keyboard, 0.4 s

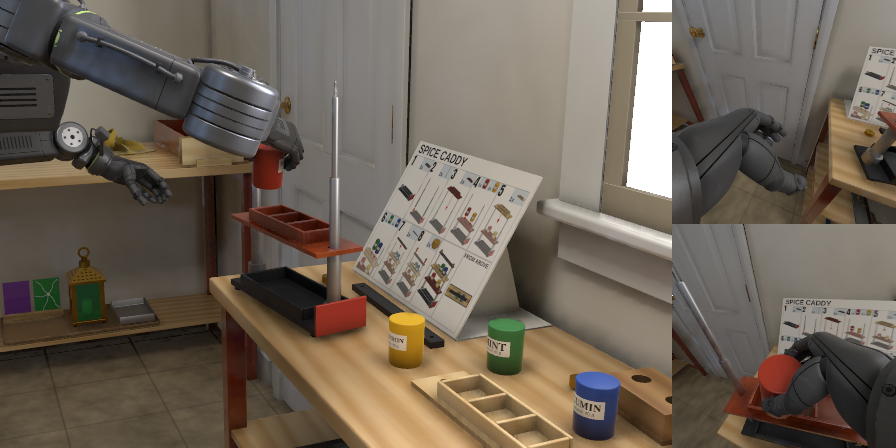R -114 246 1471, -30 71 64, 91 0 43, 48, tips 13 7 105, 18 68 105, 3 69 106, -11 65 102, -23 63 92. L -370 375 1710, 61 71 -35, -49 -1 -87, 59, tips 12 -5 105, 18 -77 106, 3 -77 105, -10 -77 102, -22 -75 92. Base. Camera 526, 0 24 97, 100 -1 0

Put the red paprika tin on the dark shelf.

R> a3 r2 s3 x16 thumb 0 11 -3 index 0 -3 -1 middle 0 -2 0 L> a3 r2 s3 B 18 15 2.6
